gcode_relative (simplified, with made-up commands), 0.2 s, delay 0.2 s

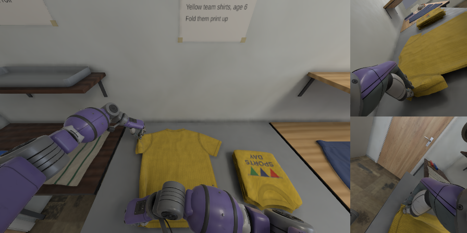R 245 127 25, 0 7 -100, 0 100 7, 0, tips 15 36 125, 22 50 126, 3 51 127, -13 47 122. L 607 205 56, -1 2 -100, -33 95 2, 0, tips 14 -38 125, 22 -49 125, 4 -50 125, -12 -47 122. Base. Head 0 40. Camera 164 0 582, 77 0 -64, 0 -100 0

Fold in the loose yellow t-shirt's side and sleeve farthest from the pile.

T1 G91 G1 X0.0 Y-2.9 Z4.1 A1.5 B-0.1 C0.0 S0.0
T2 G91 G1 X0.2 Y-11.1 Z13.6 A0.4 B-0.2 C0.0 S0.0
